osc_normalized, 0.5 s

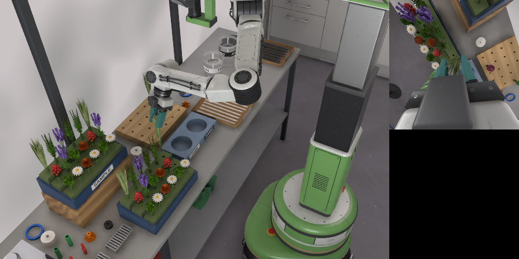R 526 386 1049, 11 32 -94, 94 -33 0, 34. Base. Camera -285 1319 2192, 40 -59 -70, -85 -52 -5

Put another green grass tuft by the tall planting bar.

[-0.059, 0.075, -0.046, -0.003, 0.005, -0.006, 0.30, 0.000, 0.000, 0.000]
